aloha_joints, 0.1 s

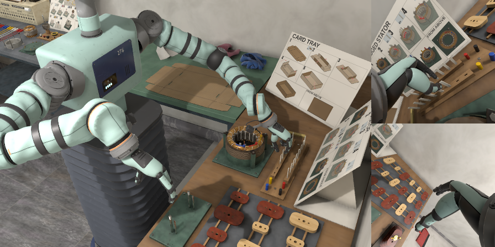R joints 52 88 -35 120 98 -86 74, 457 -324 1166, 0 0 -100, 100 0 0, 81, tips 13 -10 103, 18 89 104, 3 90 105. L joints 45 41 -52 79 44 -66 75, 589 228 888, 7 1 -100, -99 -8 -7, 7, tips 12 -26 104, 13 -53 105, 6 -37 62. Torso joints 343. Base. Camera 835 -728 1765, -45 65 -61, 85 52 -7
[0.789, 0.714, -0.902, 1.382, 0.760, -1.147, 1.300, 0.08, 0.012, -0.026, 0.104, 0.013, -0.053, 0.105, 0.006, -0.037, 0.062, 0.900, 1.541, -0.605, 2.096, 1.709, -1.502, 1.285, 1.00, 0.013, -0.010, 0.103, 0.018, 0.089, 0.104, 0.003, 0.090, 0.105, 0.343, 0.000, 0.000, 0.000]

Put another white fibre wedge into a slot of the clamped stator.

[0.783, 0.696, -0.909, 1.348, 0.736, -1.116, 1.291, 0.00, 0.012, -0.030, 0.104, 0.013, -0.048, 0.105, 0.006, -0.037, 0.062, 0.900, 1.541, -0.605, 2.096, 1.709, -1.503, 1.285, 1.00, 0.013, -0.010, 0.103, 0.018, 0.089, 0.104, 0.003, 0.090, 0.105, 0.343, 0.000, 0.000, 0.000]
